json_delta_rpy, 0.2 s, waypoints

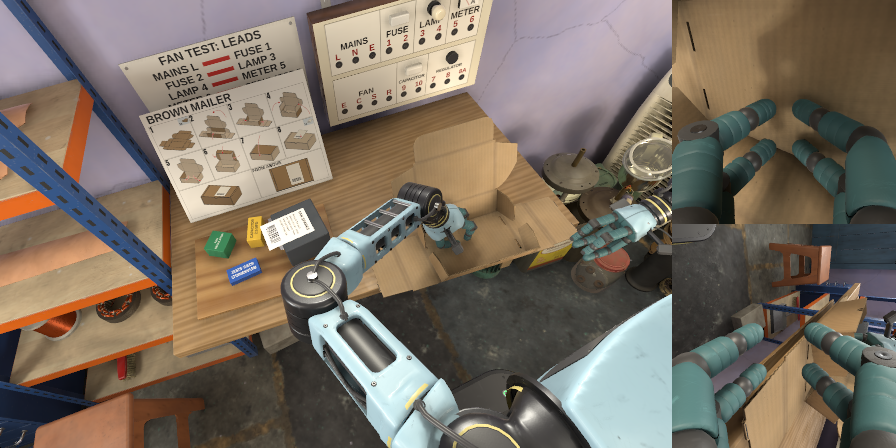R 300 -279 804, 11 87 -48, 7 48 87, 30, tips 18 -23 131, 19 23 131, -19 23 131, -19 -23 131. L 457 -59 804, -4 -52 -86, 12 85 -52, 11, tips 19 14 131, 19 -14 131, -19 -14 131, -19 15 131. Base. Camera 110 311 1559, 56 -13 -82, -40 -91 -12

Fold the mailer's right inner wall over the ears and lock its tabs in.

{"right": {"position": {"x": 25.8, "y": -3.3, "z": -11.0}, "rotation": {"roll": -0.1, "pitch": 0.0, "yaw": 0.0}, "index": {"index_x": 0.0, "index_y": 0.1, "index_z": -0.1}, "middle": {"middle_x": 0.0, "middle_y": 0.1, "middle_z": 0.0}, "ring": {"ring_x": 0.0, "ring_y": -0.1, "ring_z": -0.1}}, "left": {"position": {"x": 0.0, "y": 1.7, "z": -7.5}, "rotation": {"roll": 0.2, "pitch": -0.2, "yaw": -0.1}, "grip": 0.25, "thumb": {"thumb_x": 0.0, "thumb_y": 16.3, "thumb_z": 3.8}, "middle": {"middle_x": 0.0, "middle_y": -0.3, "middle_z": -0.6}, "ring": {"ring_x": 0.0, "ring_y": 3.9, "ring_z": 1.2}}, "base": {"forward": 0.1, "left": 0.1, "turn_left": 0.0}}
